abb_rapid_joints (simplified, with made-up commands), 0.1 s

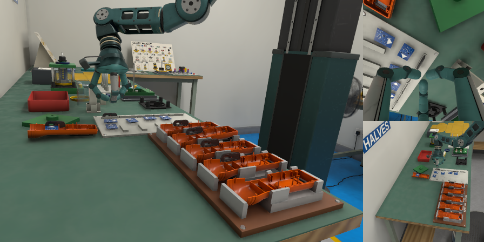R joints 30 28 57 30 -106 59, 463 -171 51, 0 -7 -100, 8 -99 7, 13, tips 0 -15 137, 12 7 136, -13 8 136. Torso joints 799. Base. Camera 537 634 225, -35 -90 -27, -94 34 8
MoveAbsJ [30.1,28.0,57.3,30.1,-105.8,58.7], v10, fine, tool0;
g_MoveTo 12.9;
Set_thumb [0.0,-14.8,136.7];
Set_index [12.5,7.2,135.8];
Set_middle [-13.0,7.5,136.1];
Set_torso [799.3];
Set_base [0.0,0.0,0.0];

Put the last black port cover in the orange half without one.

MoveAbsJ [30.1,27.9,56.5,29.9,-104.8,58.2], v50, fine, tool0;
g_MoveTo 13.2;
Set_thumb [0.0,-14.7,136.8];
Set_index [12.2,6.9,135.8];
Set_middle [-13.0,8.0,136.3];
